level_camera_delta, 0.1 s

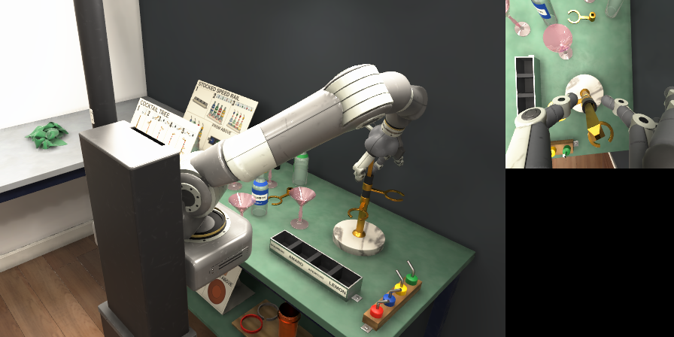R 372 626 1179, -16 93 31, 78 -7 62, 42, tips 0 -34 175, 30 124 157, 0 31 178, -30 123 159. Base. Camera 879, 1 47 88, 100 -3 0

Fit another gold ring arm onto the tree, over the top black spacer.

R479482524499496499501t500500500i500501500m500500500r500502498 B500500500
